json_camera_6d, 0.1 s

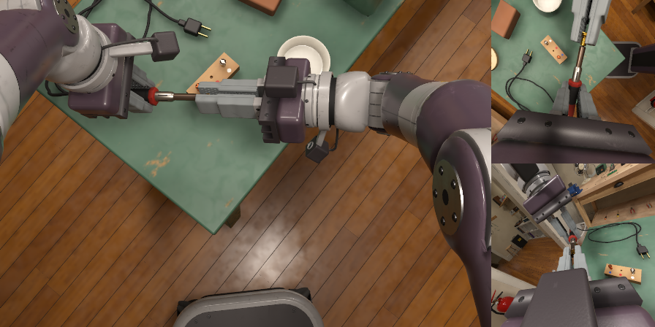R -46 -82 686, -97 -5 22, 16 -86 48, 9. L -134 -86 703, 24 15 96, -8 99 -13, 19. Camera 824, 0 -16 -99
{"right": {"position": [-0.046, -0.082, 0.686], "rotation": [-0.167, -0.501, -0.849, 0.158, -0.864, 0.479], "gripper": 0.009}, "left": {"position": [-0.134, -0.086, 0.703], "rotation": [0.967, 0.041, -0.251, -0.077, 0.988, -0.135], "gripper": 0.019}}

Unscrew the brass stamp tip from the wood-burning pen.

{"right": {"position": [-0.046, -0.081, 0.686], "rotation": [-0.222, -0.042, -0.974, 0.062, -0.998, 0.029], "gripper": 0.000}, "left": {"position": [-0.134, -0.086, 0.703], "rotation": [0.968, 0.040, -0.247, -0.075, 0.988, -0.135], "gripper": 0.000}}
